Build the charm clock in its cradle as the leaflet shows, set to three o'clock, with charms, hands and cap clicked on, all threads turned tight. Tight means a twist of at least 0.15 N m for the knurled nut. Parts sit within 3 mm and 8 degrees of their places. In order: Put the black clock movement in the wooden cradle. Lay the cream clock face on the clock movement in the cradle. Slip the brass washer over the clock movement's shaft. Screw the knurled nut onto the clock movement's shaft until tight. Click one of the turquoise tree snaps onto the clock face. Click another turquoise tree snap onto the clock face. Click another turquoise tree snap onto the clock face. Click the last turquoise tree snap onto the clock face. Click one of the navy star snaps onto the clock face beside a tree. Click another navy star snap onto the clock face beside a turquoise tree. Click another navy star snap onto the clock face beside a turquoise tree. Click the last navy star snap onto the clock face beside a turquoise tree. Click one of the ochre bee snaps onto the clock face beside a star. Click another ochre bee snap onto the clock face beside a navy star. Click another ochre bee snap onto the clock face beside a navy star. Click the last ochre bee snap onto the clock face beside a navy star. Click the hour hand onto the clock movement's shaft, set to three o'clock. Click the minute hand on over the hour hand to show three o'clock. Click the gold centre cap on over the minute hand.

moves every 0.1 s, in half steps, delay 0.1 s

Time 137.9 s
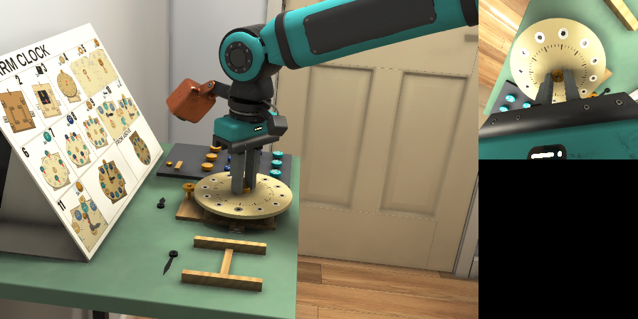C523 R504595458500600500414500448020

R502498499500636500500
R500498498500636500500
R500498498500630500500
R500498498500604498500
R500498498500574500500
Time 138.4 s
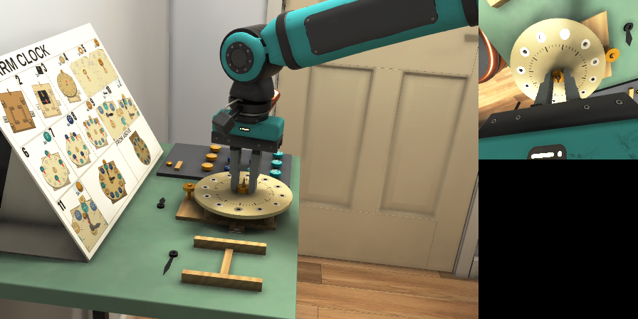C523 R504595458500600500410500544020

R502498499500554500500
R502498499500546500500
R502496499500546500500
R500498498500544500500
R500498498500562500500
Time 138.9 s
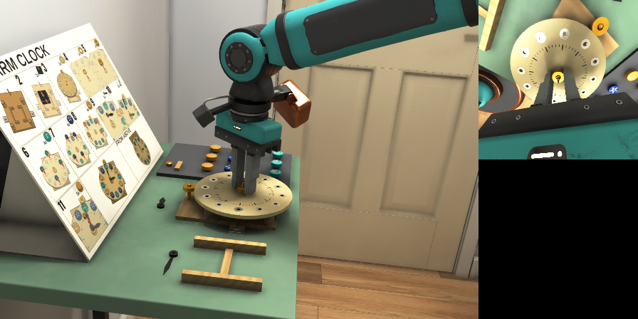C523 R504595458500600500436500577020

R500498498500590500500
R502498499500618500500
R502498499500632500500
R502498499500626500500
R500498498500586500500
